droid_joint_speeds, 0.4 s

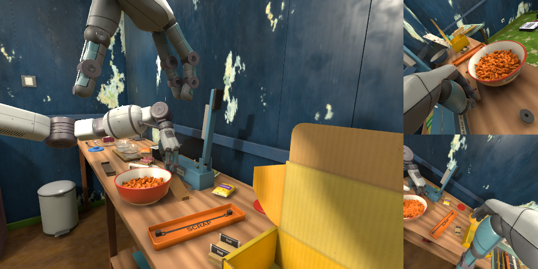R joints 113 78 -44 130 82 -94 48, 577 -353 359, 0 0 -100, 100 0 0, 119, tips 21 -14 152, 30 130 154, 6 130 155. L joints 97 27 -53 75 91 -83 -55, 830 56 52, 0 -1 -100, 6 100 -1, 0, tips 22 -49 153, 34 -65 155, 10 -68 154. Torso joints 309. Base. Camera 472 -652 345, 58 79 -18, 81 -59 2

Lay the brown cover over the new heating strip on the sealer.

[0.00, 0.00, 0.00, 0.00, 0.00, 0.00, 0.00, 0.00, 0.000, 0.000, 0.000, 0.000, 0.000, 0.000, 0.000, 0.000, 0.000, 0.00, 0.01, 0.00, 0.02, -0.01, 0.02, 0.05, 1.00, 0.000, 0.000, 0.000, 0.000, 0.000, 0.000, 0.000, 0.000, 0.000, 0.000, 0.000, 0.000, 0.000]
